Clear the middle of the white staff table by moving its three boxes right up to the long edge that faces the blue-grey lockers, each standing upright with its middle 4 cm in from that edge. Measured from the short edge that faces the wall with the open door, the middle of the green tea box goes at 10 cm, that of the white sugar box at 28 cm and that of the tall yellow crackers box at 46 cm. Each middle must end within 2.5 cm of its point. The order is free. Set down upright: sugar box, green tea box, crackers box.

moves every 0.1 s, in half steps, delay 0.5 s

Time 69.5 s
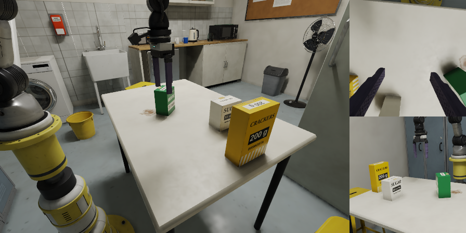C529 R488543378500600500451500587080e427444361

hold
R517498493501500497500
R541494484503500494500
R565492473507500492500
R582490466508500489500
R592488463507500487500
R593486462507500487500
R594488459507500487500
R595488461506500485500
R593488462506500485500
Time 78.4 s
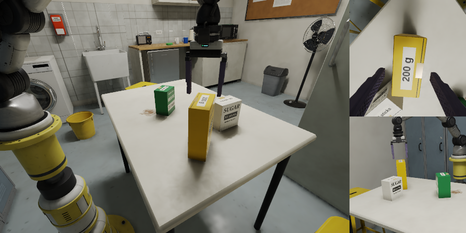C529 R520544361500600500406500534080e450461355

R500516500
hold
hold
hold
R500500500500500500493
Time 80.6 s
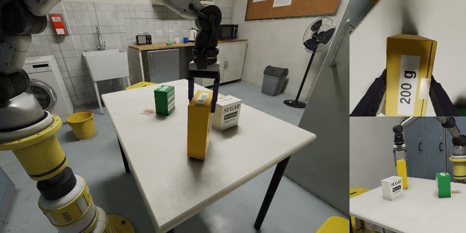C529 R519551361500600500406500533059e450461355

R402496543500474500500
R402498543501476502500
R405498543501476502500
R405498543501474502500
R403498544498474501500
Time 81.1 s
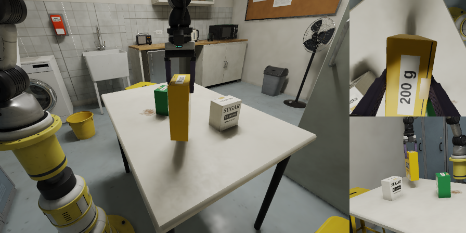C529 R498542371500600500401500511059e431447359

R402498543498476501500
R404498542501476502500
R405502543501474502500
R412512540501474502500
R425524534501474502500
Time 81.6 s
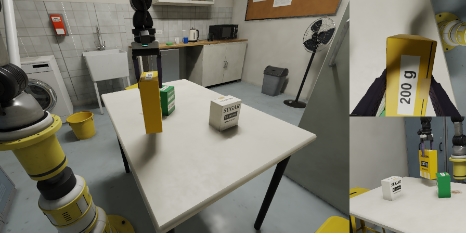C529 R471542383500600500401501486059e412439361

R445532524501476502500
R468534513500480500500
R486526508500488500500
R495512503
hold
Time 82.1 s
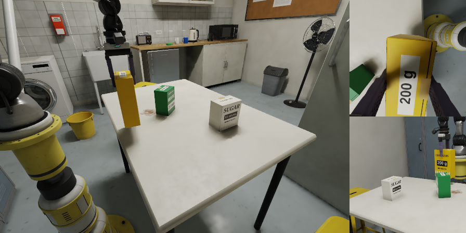C529 R446544394500600500407500463059e399437360

R502498499
hold
hold
R500516500
R500530500
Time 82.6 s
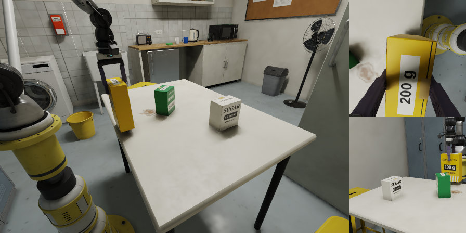C529 R440550397500600500412500452059e399438362

R500528500
R500518500
hold
hold
hold
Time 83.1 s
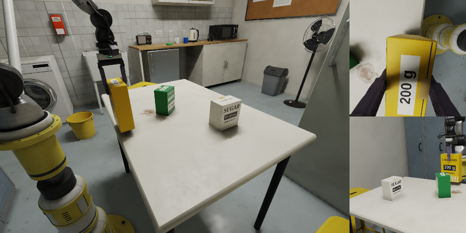C529 R440553397500600500412500452059e401439364

R500500500500500500521
hold
R500500500
hold
hold
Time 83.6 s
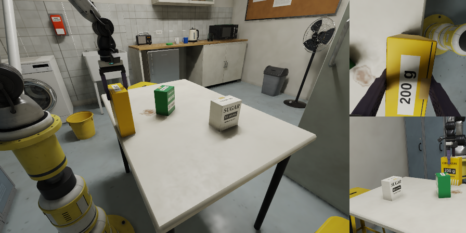C529 R440557397500600500412500452059e403440365

hold
R500470500
R501438502
R502416503500504500500
R508406507500512500500
R527414524498522501500
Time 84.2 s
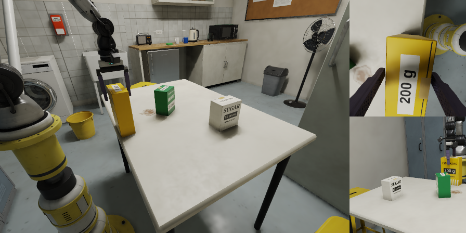C529 R440557397500600500412500452080e403440365

R547434543499530503500
R564466558501532502500
R574494567500534500500
R576514568500534500500
R576524568500534500500
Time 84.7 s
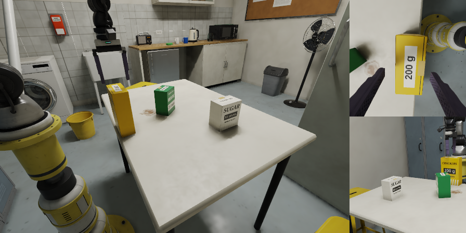C529 R443535400500600500408500460080e395435359

R576530568500534500500
R574534567500534500500
R571540566501534497500
R567546563501534497500
R556554551502534499500
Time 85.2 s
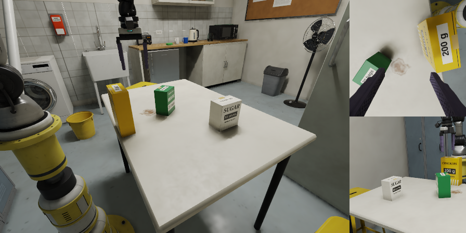C529 R462533417499600500400499491080e412441373

R542558539502532499500
R526552522502528499500
R512542509501522497500
R504524503499514498500
R501506502500504500500
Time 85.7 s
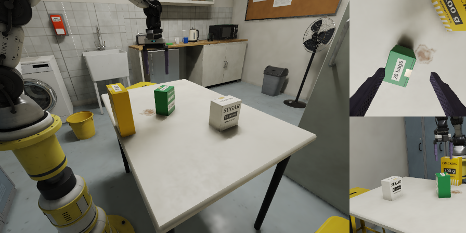C529 R481545434499600499403499523080e430456389

hold
R500500500
R500504500
R500516500
R500532500
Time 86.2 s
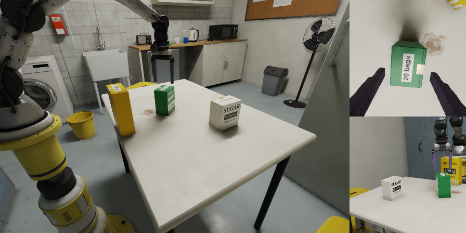C529 R484554437500600499408500539080e434462393

R500544500
R500548500
R500546500
R500546500502502499500
R500540500
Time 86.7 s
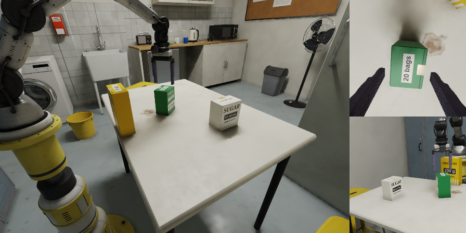C529 R484557437500600500408500539080e435463394

R500530500500500500500
R500516500
hold
hold
hold
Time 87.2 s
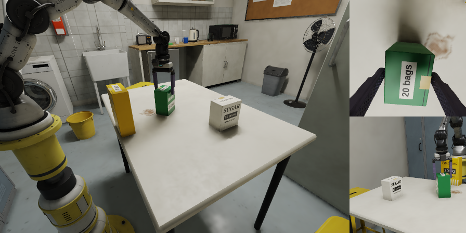C529 R484570437500600500408500540080e438468396

R500500500500500500493
hold
R500500500500500500493
hold
R500500500500500500493
hold
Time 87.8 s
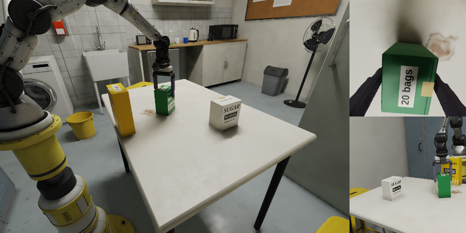C529 R484572437500600500408500539075e438469396

R500482500500500500493
R499452498500498500500
R501432477500492500500
R501434440500484500500
R501452410500480500500
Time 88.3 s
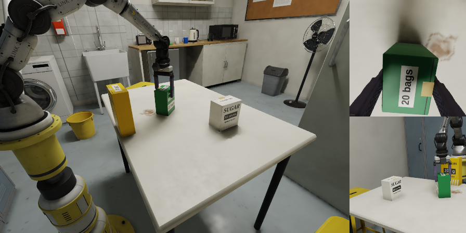C529 R484572437500600500408500539069e438469396

R500474397500478500500
R501490390500478500500
R500496388497478499500
R501498390497478499500
R501500390500478500500
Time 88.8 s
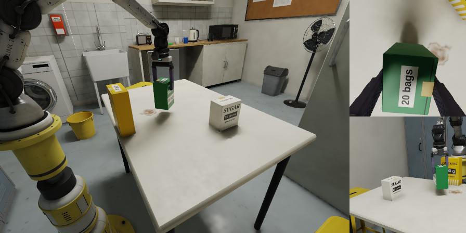C529 R484558425500600500405500530069e434459387

R500500388500478500500
R500498388498478501500
R501498390497478499500
R499500391499478498500
R501498390500478500500
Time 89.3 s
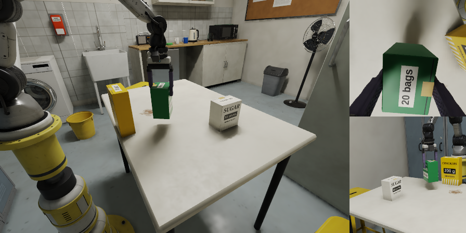C529 R484557395500600501400500509069e431451370

R500498388498478501500
R500500388497478499500
R501500390497478499500
R501500390498478501500
R501502390498478501500
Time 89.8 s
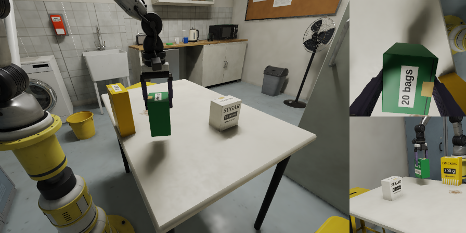C529 R484557365500600501401500488069e428447356

R500510397500478500500
R500522409500476500500
R501532431497478499500
R501538461497482499500
R502530483500488500500
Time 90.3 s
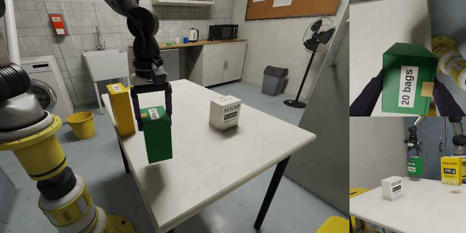C529 R484557334500600500405500468069e428447342

R502514495
R500502500
hold
hold
R500516500
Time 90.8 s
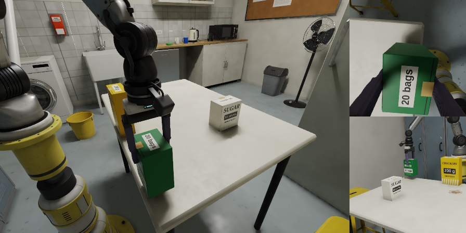C529 R484565319500600500412500452069e433452334

R500532500
R500530500
R502518499499500498500
hold
hold
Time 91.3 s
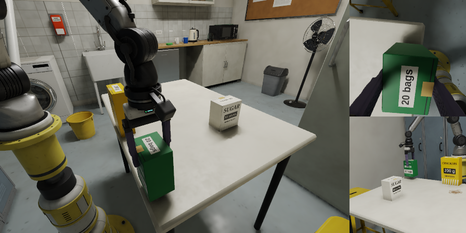C529 R484567319500600500413500452069e434453334

R501500502
hold
R500500500500500500514
hold
hold
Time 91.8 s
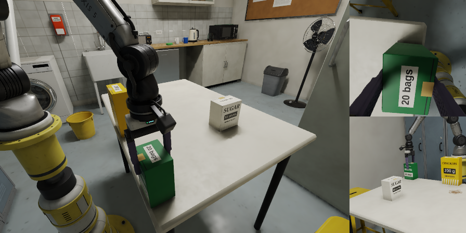C529 R484571319500600500413500452069e436455333

hold
hold
hold
R500470500
R501436502
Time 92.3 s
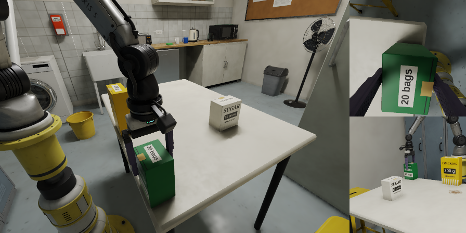C529 R484571319500600500413500451080e436455333

R504412507501508502500
R509408516502516503500
R521424538504524503500
R534448561506532503500
R543472574508536502500
R548488579508538502500
R551498579508538502500
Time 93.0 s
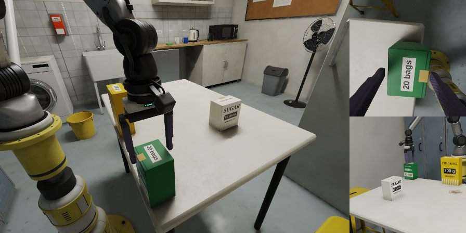C529 R484557320500600500411500455080e429448336

R553502580509536500500
R555506579509536500500
R557506578509536500500
R556506576508536498500
R558504575508538498500
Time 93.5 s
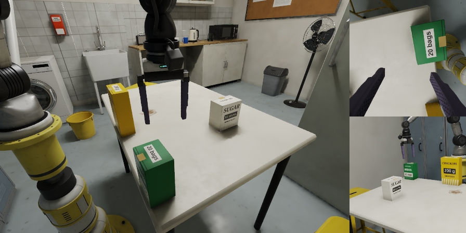C529 R495547337499600506401499485080e434449343

R561504574508538498500
R561506574510536497500
R563504573509536495500
R563504573507538496500
R565504572507538496500
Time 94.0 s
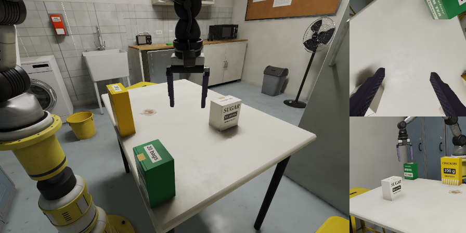C529 R510548359503599513402500519080e444456351

R566506569506536494500
R567506568506536494500
R566506566508538493500
R561510557507538492500
R554516548505536493500
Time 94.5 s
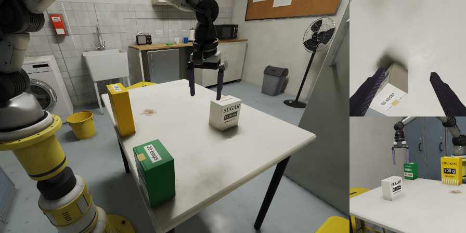C529 R528549379510598518415500552080e454466359

R539524533504532495500
R524526519504528495500
R512516509503516496500
hold
hold
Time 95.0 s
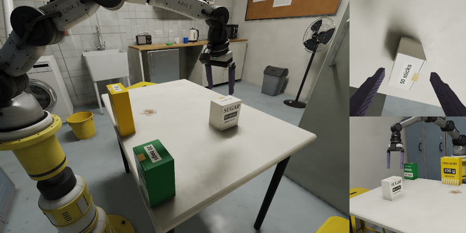C529 R545552396522596517438500578080e462479369

R500500500
R500504500
R500518500
R500532500
R499544498
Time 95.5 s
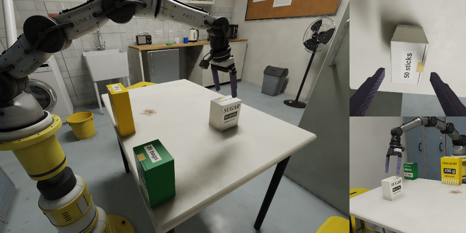C529 R550556400527595515452500587080e464483371

R499546498499500498500
R500548500
R501546502
R500540500
R500530500
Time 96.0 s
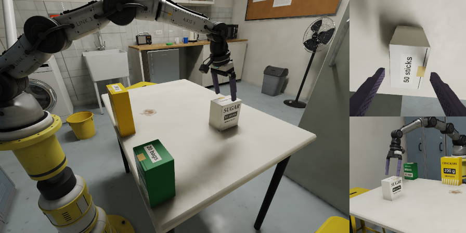C529 R550562400527595515451500587080e464485371

R500518500
hold
hold
hold
R500500500500500500493
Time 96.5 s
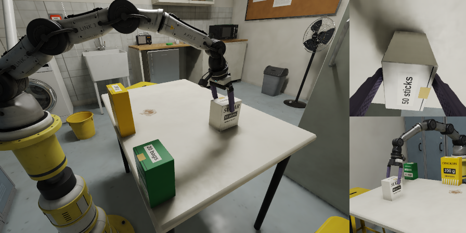C529 R550573400528595515451500587080e466490372

hold
hold
R500500500500500500493
hold
R500500500500500500493
hold
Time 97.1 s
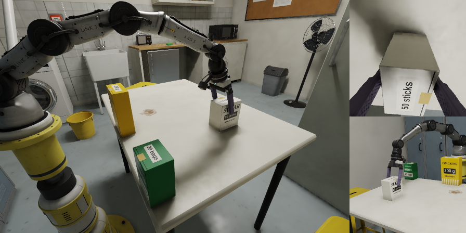C529 R550574400528595515451500587073e466490372

R500500500500500500493
R497482499500498500500
R497454499500496500500
R484432493502486499500
R459434479500472500500
R438452470500466500500
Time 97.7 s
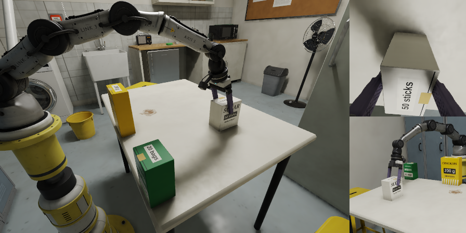C529 R550574400528595515451500587069e466490372

R426472466500464500500
R420486459500462500500
R418494459500462500500
R418498459498462501500
R418500459498462501500
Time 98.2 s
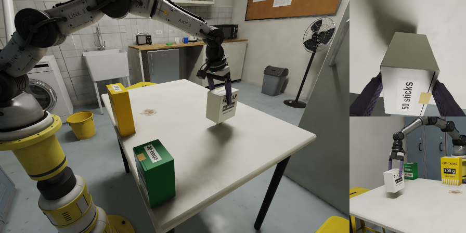C529 R541560396525595520436500577069e459476367

R418498459498462501500
R416498460501462502500
R418500459501462502500e467466473
R418500459500462500500
R418500459498462501500
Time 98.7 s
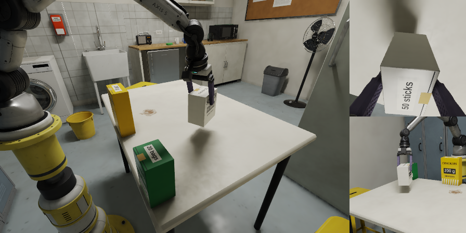C529 R519559385516595527414501550069e447461359

R417498457498462501500
R417500457500462500500
R418500459500462500500
R418502459498462501500
R419506458498462501500
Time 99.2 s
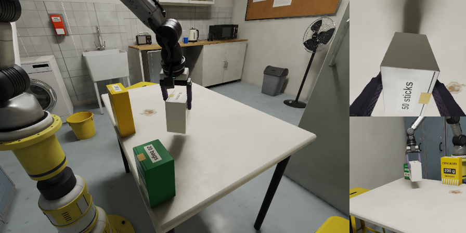C529 R496559374506595531401500517069e437453352

R426514461500462500500
R436522467501462502500
R454530475498464501500
R473536485498468501500
R486528492500476500500
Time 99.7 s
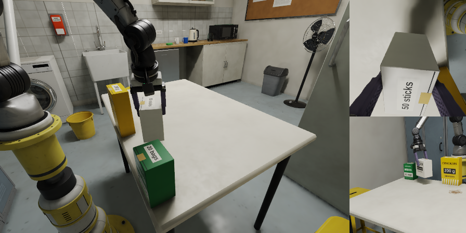C529 R474560362495595531402501481069e426448346

R495512498
hold
R500498500
hold
R500508500
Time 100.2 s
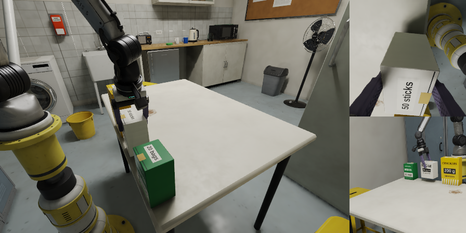C529 R463567357485595528412500452069e428450344

R500526500
R500532500
R502524499
R502512499500500500500
hold
hold
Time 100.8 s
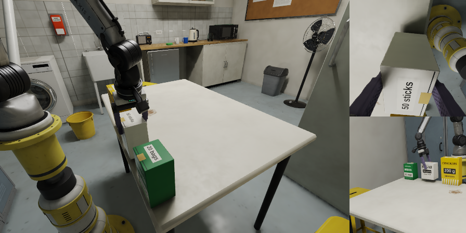C529 R462570357485595527413500451069e429452344

hold
R500500500500500500514
hold
hold
hold
R500484500
